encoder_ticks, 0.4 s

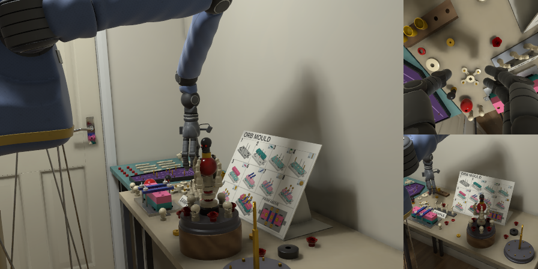R joints 102 -3 -126 97 -51 8 -48, 657 177 123, -1 2 -100, -55 -83 -1, 71, tips 0 -54 177, 15 40 178, -15 40 178. Torso joints 838. Base. Camera 53 -1442 505, 37 92 -15, 92 -38 -5
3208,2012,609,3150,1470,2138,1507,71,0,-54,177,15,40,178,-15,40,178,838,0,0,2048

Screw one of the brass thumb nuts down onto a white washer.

3207,1937,513,2998,1551,2240,1042,43,0,-35,177,15,28,178,-15,28,178,838,0,0,2048
